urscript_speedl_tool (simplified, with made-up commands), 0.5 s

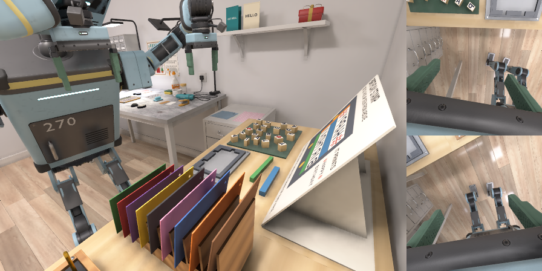R -282 61 511, 0 100 0, -73 0 -68, 110. L -4 77 776, 0 100 0, -73 0 -68, 110. Base. Camera 366, -3 41 91, 100 7 0

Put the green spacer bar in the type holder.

right: speedl(in_tool([0.000, 0.000, 0.000, 0.00, 0.00, 0.00]), a=5)
right: rq_move(0)
left: speedl(in_tool([0.000, 0.000, 0.000, 0.00, 0.00, 0.00]), a=5)
left: rq_move(0)
set_base([0.052, 0.010, -0.006])
